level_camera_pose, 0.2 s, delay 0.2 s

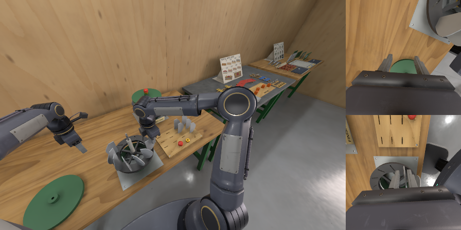R -109 498 368, 1 100 4, 65 3 -76, 20. L -454 496 323, 1 100 0, 78 -1 -63, 60. Base. Camera 672, 0 66 75, 100 0 0
R473625342501600504565503424020 L386624331501600500578499437060 B500500500

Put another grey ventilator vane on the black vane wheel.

R490631364501600502560501420020 L387624331501600500578499437060
